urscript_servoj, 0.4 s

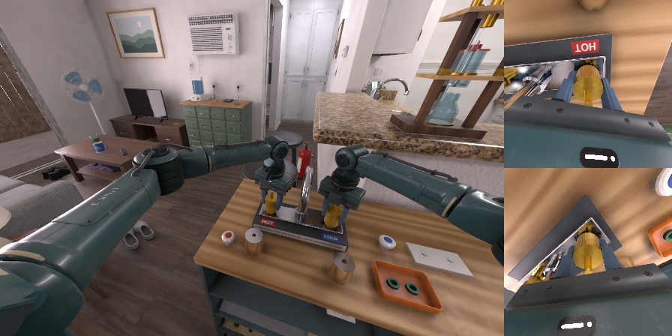R joints 86 14 -89 60 86 -88 71, 580 -89 78, 0 0 -100, -44 -90 0, 43. L joints 87 18 -91 63 88 -87 -154, 578 111 77, 0 0 -100, 31 95 0, 44. Torso joints 325. Base. Camera 115 29 497, 81 27 -51, 32 -95 0
servoj([1.4943, 0.2513, -1.5461, 1.0392, 1.5027, -1.5399, 1.2463]) # right
rq_move(156) # right
servoj([1.5169, 0.3164, -1.5955, 1.0914, 1.5435, -1.5108, -2.6849]) # left
rq_move(153) # left
set_torso([0.325])
set_base([0.000, 0.000, 0.0000])

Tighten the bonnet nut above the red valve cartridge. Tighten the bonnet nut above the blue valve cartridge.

servoj([1.4943, 0.2512, -1.5457, 1.0404, 1.5016, -1.5403, 1.2447]) # right
rq_move(121) # right
servoj([1.5168, 0.3175, -1.5952, 1.0929, 1.5433, -1.5110, -2.6855]) # left
rq_move(121) # left
set_base([0.000, 0.000, -0.0001])
